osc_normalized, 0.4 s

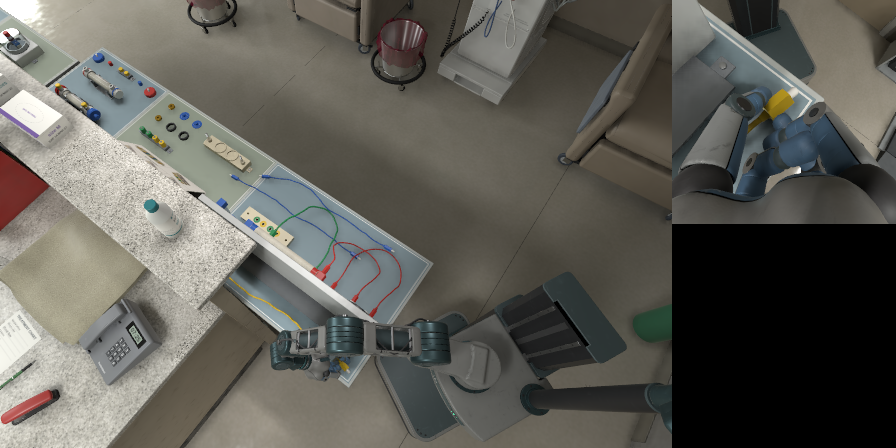R 440 -185 801, -55 37 -75, 81 45 -37, 10, tips 0 -33 167, -17 0 125, 0 -4 145, 23 0 95. Base. Camera 457 -79 2247, -16 -38 -91, -90 43 -3

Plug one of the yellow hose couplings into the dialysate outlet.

[0.023, 0.003, 0.459, -0.200, -0.057, -0.131, 1.00, 0.000, 0.000, 0.000, 0.000, 0.000, 0.000, 0.000, 0.000, 0.000, 0.000, 0.000, 0.000, 0.000, 0.000, 0.000]
